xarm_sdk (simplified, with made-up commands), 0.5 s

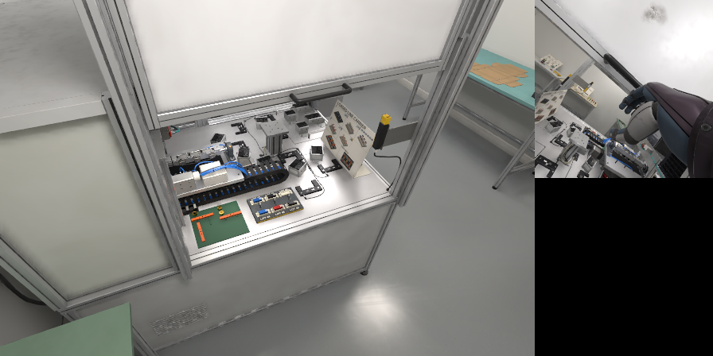R 271 -578 618, 22 -69 -69, 21 -66 72, 37, tips 12 15 104, 18 64 106, 4 64 106, -11 64 102, -23 66 92. Base. Camera 200 -2754 1252, 6 72 -69, 100 -8 0
arm.set_servo_cartesian([271.2, -578.1, 617.7, 134.0, -0.2, 17.6])
arm.set_gripper_position(387)
arm.move_thumb(12.4, 14.7, 104.3)
arm.move_index(17.9, 63.9, 105.5)
arm.move_middle(3.6, 64.1, 105.5)
arm.move_ring(-10.7, 63.9, 102.2)
arm.move_little(-23.0, 65.6, 91.5)
base.move(0.0, 0.0, 0.0)

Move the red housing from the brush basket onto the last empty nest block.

arm.set_servo_cartesian([277.3, -553.7, 497.0, 148.7, -0.2, 18.1])
arm.set_gripper_position(390)
arm.move_thumb(12.3, 14.8, 104.3)
arm.move_middle(3.7, 64.5, 105.5)
arm.move_ring(-10.7, 63.3, 102.3)
arm.move_little(-22.8, 65.4, 91.5)
base.move(-0.1, 0.0, 0.0)
